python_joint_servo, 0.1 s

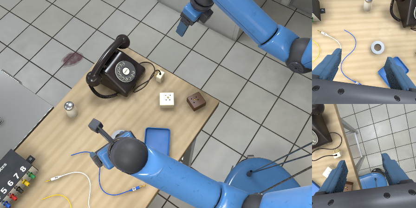R joints 5 16 102 0 -103 -172, 574 -261 196, 27 -2 -96, -23 -97 -4, 71. L joints 6 10 106 14 -87 152, 589 216 194, 50 -19 -85, -41 -91 -4, 88. Torso joints 845. Camera 302 429 1104, 23 -38 -90, -89 -46 -3
right.servo_j([0.092, 0.284, 1.788, 0.001, -1.794, -2.995])
right.gripper.move(0.071)
left.servo_j([0.105, 0.168, 1.858, 0.240, -1.514, 2.649])
left.gripper.move(0.088)
torso.move(0.845)

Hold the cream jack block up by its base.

right.servo_j([0.038, 0.203, 1.867, -0.063, -1.683, -2.940])
right.gripper.move(0.054)
left.servo_j([0.063, 0.107, 1.875, 0.313, -1.435, 2.608])
left.gripper.move(0.072)
